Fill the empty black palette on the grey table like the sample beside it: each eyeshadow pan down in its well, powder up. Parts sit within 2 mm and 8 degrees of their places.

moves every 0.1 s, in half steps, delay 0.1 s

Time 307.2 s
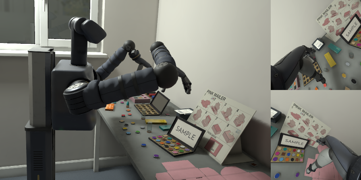C515 R556591596500600500599500512096t515488623i521606624m504606625r487607622l472604602e533557513 L523600695500600500401500488096t515512623i521394624m504394625r487393622l472396602e446609710

hold
Lm500502500
Li498500500m500519499r500511501l500502501
Li496500500m500544485r500542494l502524507
Li495500500m502555462r502564467l506554496
Lm502542456r503551448l507561468
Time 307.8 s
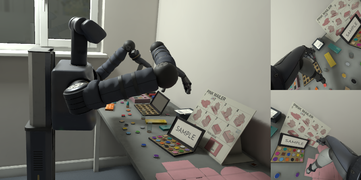C515 R556591596500600500599500512096t515488623i521606624m504606625r487607622l472604602e533557513 L523600695500600500401500488086t515512623i518395624m504427618r487422620l473410608e446609710

Li498500500m502518468r502524456l504538454
Lr501504479l502512463
Lm500501494l500500483
Lt500499500i500501500m500500496r500499495l501500494
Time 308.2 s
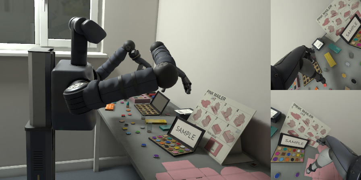C515 R556591596500600500599500512096t515488623i521606624m504606625r487607622l472604602e533557513 L523600695500600500401500488072t515512623i516395624m506456578r490461571l478461563e446609710

L501504496500500497500t500491501i500509501
L505512491501500493500t500487501i500512501e494516495
L507530482t500486499i499515495r500500499e484518494
L507546474500496497500t500488493i500514489e484526491
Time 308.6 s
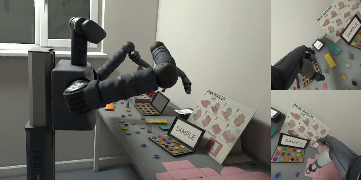C515 R556591597500600500599500512096t515488623i521606624m504606625r487607622l472604602e533557513 L524602694503600500401503488056t515502624i516406625m506456575r490460566l479461559e446611709

L506556471500492500500t500487486i501514483
L505560470500490500500t500489485i501511488
L505560470500490500500t501488489i501509494
L503560469500488500500t500497498i500501499m500500499r500500499
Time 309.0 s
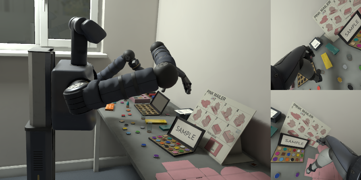C515 R556591597500600500599500512096t515488623i521606624m504606625r487607622l472604602e533557513 L525614687503600500402503482031t516486610i516424608m506456575r490460566l479461559e443617707

L502562470500488500500t501492497i501507497m500500497r500500497l500499498
L504562471500488500500t500497498i500502499m500501500r500500499l500499500
L505562473500488500500t500498499i501506498m500501500
L502562473500490500500t500493498i501509498m500500498r500499498l500500498
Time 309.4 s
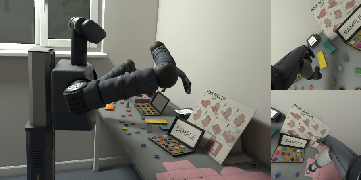C515 R556591597500600500599500512096t515488623i521606624m504606625r487607622l472604602e533557513 L526628681503600501404503474020t516478606i517429607m506457573r490460565l479461558e441625703

L499560470500492500500t500501500i500500501m500499500r500500501l500500501
L498558469500494500500t500501500i499495502m500500501
L496558468m500500502
L493560468m500500501
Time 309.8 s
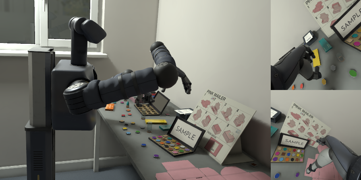C515 R556591597500600500599500512096t515488623i521606624m504606625r487607622l472604602e533557513 L525641675503600501405503468020t516478606i517429607m506457574r490460566l479461559e438631699

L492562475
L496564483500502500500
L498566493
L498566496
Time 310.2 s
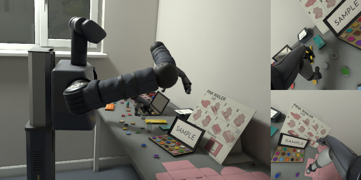C515 R556591596500600500599500512096t515488623i521606624m504606625r487607622l472604602e533557513 L524654670503600501405503469022t516479607i517427608m506456574r490460566l478461560e433637694

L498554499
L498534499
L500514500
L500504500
